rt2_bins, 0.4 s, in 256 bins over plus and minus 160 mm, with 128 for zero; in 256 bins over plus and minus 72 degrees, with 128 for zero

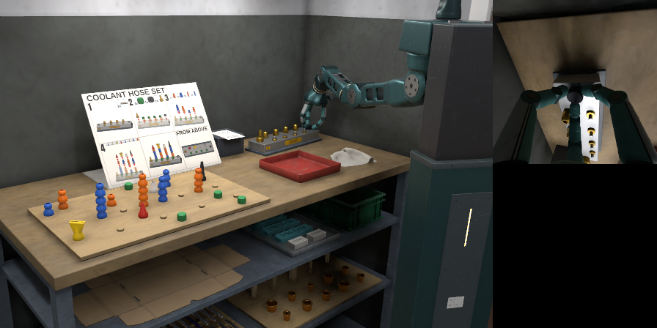R 765 95 62, 11 17 -98, -99 7 -10, 26, tips 0 -21 153, 18 11 153, -19 11 153. Base. Camera -1182 781 548, 93 -20 -31, -21 -98 2

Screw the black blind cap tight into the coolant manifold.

0 128 128 128 128 127 104 244 128 152 116 102 113 108 153 113 108 128 128 128
